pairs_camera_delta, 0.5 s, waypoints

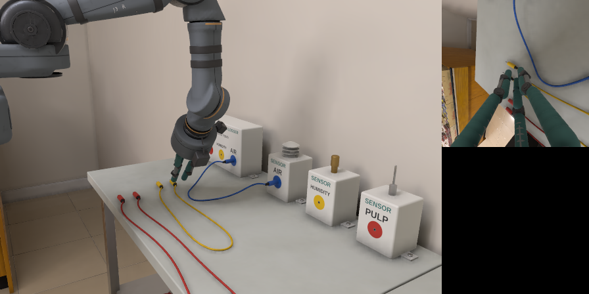R -113 74 1043, -29 58 76, 94 30 13, 18. Base. Camera 403, 1 -96 -27

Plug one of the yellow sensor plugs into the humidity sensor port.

position x=-15 y=+17 z=+40 rotation rx=-0.5 ry=+0.2 rz=-0.5 | base forward=+0 left=+0 turn_left=+0.0
